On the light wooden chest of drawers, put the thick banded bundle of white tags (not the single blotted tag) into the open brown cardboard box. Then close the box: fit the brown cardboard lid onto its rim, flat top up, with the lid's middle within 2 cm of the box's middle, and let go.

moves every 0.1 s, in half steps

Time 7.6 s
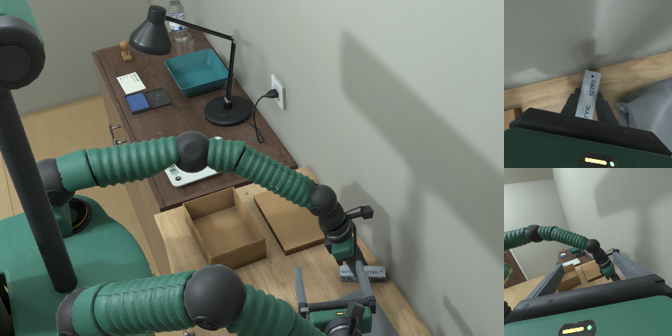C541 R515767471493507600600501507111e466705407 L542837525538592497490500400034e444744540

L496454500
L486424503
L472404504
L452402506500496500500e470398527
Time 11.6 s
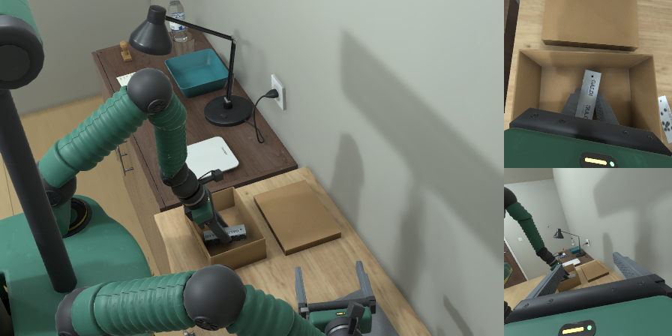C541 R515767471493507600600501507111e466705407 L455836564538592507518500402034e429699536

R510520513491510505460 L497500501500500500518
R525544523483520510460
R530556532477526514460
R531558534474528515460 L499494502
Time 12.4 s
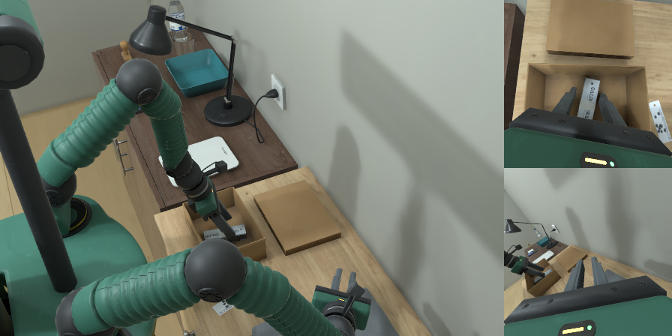C541 R526789485521537591594516471012e466701416 L459829566538592507518500402052e424694537

R513546553474530515500 L524436527
R508544555474528515500 L519436532498498499500
R503538557472528515500 L518440542498494499500e438468546
R501536556473528513500 L517446552500492500500e457480530
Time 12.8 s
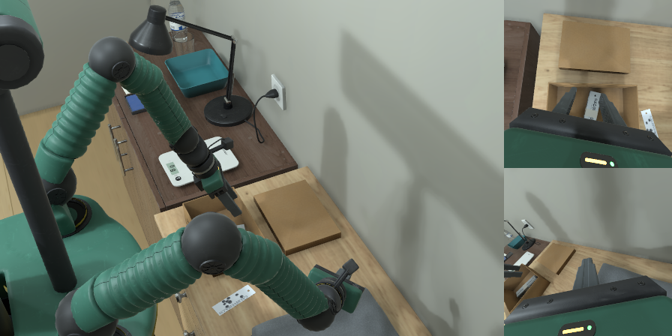C541 R528799496533555577585519450000e465697426 L464817573538592508521500402052e411685545

R497532559475528514500 L523462561500490500500
R495530561474528515500 L528476563500488500500
R490526561474530515500 L532490565499490502500
R488520562474530515500 L536494566500490500500
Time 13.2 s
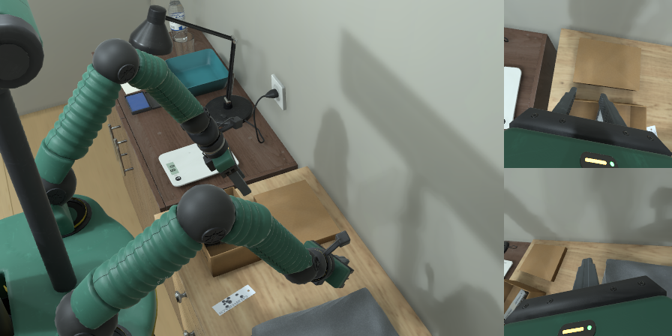C541 R527806509540571558570517431000e462695440 L470813587537592510528500404052e413686545

R483518562474528515500 L538496565500490500500
R481514562474528515500 L539496563500490500500
R480514561475528514500 L539498563500492500500
R479514563475528514500 L541502564501494498500
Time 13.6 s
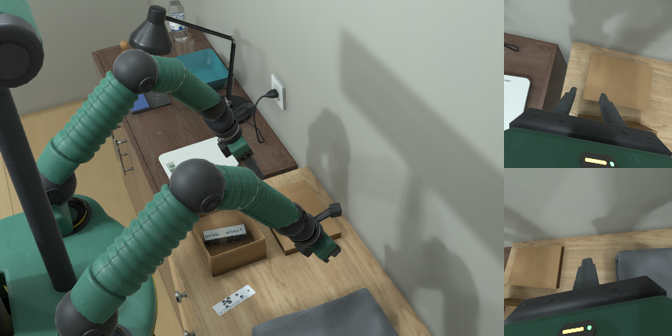C541 R523810522540584537554511416000e458695457 L479813601536593512534499406052e421694546

R480514561475530514500 L541506564
R479514563477528514500 L540512562
R476520570480522511500 L536520556
R474526576485516509500 L531530547
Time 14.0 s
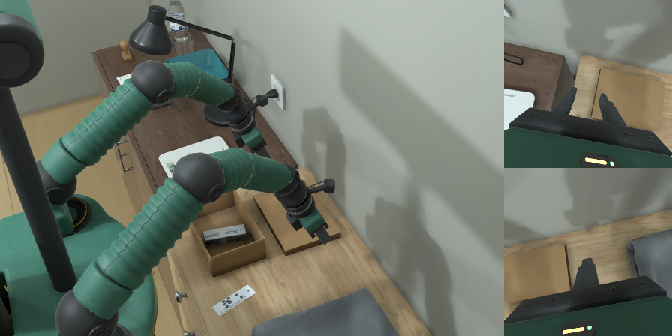C541 R519815536536592516537501407000e456704472 L487817614536593512535499406052e427704552

R475536576 L521536532
R478542569 L514540519
R485546548501500498500 L506536507
R493542523501500498500 L502528501
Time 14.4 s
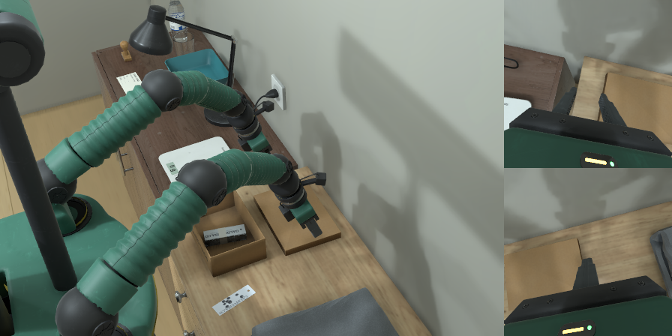C541 R515824549535593513535499406000e456718483 L490826618536593512535499406052e430714557

R498526506 L499514497
R499508497
L498496495
hold
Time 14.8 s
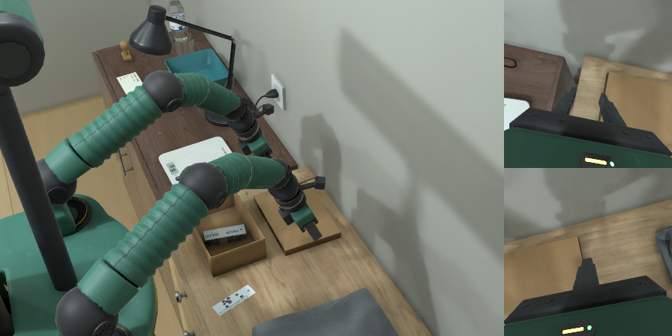C541 R515827550536592513535500406000e456721484 L490827618536592513535499406052e431715558

hold
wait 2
R500494496 L500496496
R498494495
hold
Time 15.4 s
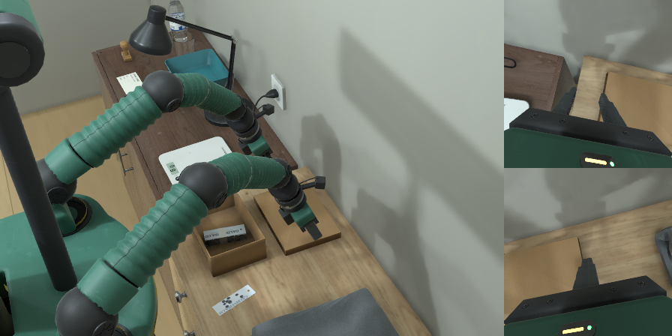C541 R515827549536592513535500406000e456720484 L490827618536592513535499406052e431715558

hold
hold
R499510497 L501506487502500501460
R499522497 L505518478502500501460
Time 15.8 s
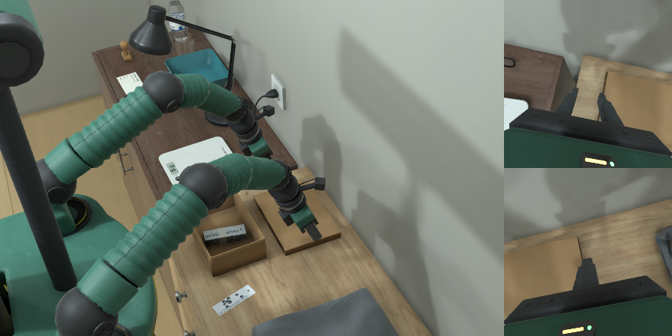C541 R515828549536593513535500406000e456721484 L490828617536592513535500406038e431715557

R499530497 L509526473499500502460
R500530500 L508528475499500502469
R498528499 L505526478
R496524498 L503524482
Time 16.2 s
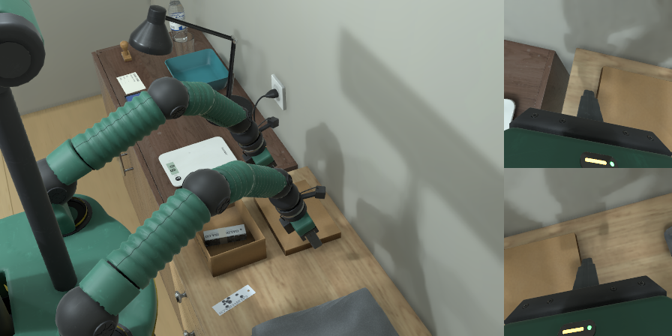C541 R515835549536593513535500406000e457726486 L492835612535593513535500406000e433718556

R498516499 L502518486
R498512499 L502512490
R499506497 L500506494
hold
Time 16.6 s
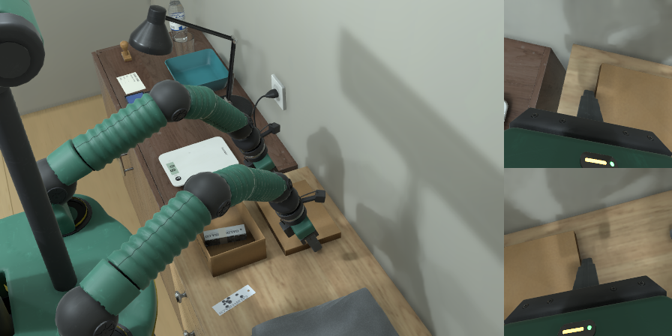C541 R515838550536592513535500406000e457729487 L493838611535593513535500406000e434720556

hold
hold
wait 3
R497498497e515512491
Re523514481
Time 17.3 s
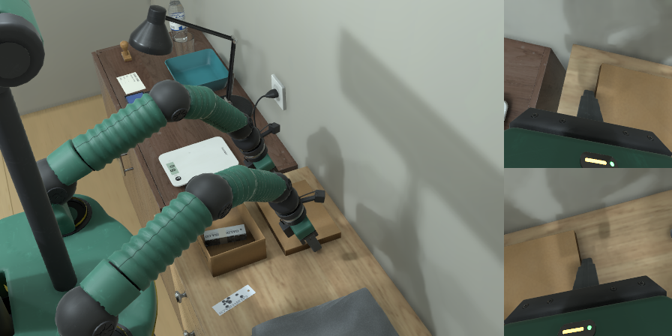C541 R515838550536592513535500406000e458729486 L492838611535593513535500406000e434720556

R499496497500502500500e524516477 L498496495
R497496503e515518489 L500496489
R495496507 L503496488
R494496509 L503496488
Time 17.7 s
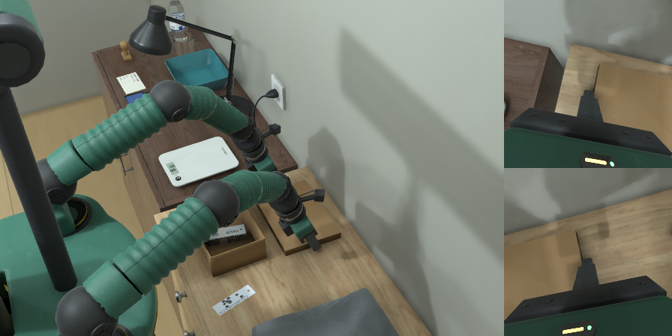C541 R515838551536593512534499406000e461731483 L493838610535593513535500406000e434720556

R495490507 L500490489
R494470504 L501470487
R492444503 L497446486
R481420499 L487420484
